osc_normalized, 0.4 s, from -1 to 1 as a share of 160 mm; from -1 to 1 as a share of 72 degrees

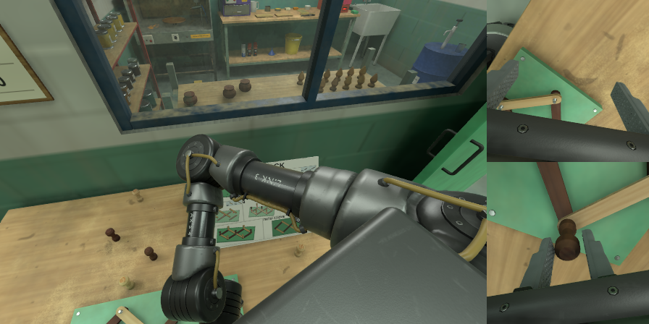R 204 -47 92, 0 0 -100, 97 26 0, 34. L 331 450 163, 0 0 -100, 99 13 0, 110. Base. Camera 118 -41 769, 59 -36 -72, -52 -85 0

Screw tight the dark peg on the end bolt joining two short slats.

[-0.001, -0.001, 0.000, -0.001, -0.001, 0.663, 0.38, 0.000, 0.000, 0.000, 0.000, 0.000, 0.000, -1.00, 0.000, 0.000, 0.000]
